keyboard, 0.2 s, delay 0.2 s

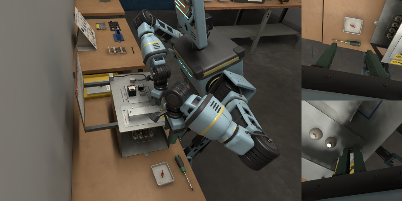R 87 740 812, 1 100 0, 47 -1 88, 10. L 115 621 508, 0 100 1, -26 -1 97, 64. Base. Camera 1715, 4 66 75, 100 -6 0

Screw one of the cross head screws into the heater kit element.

R> r5 z15
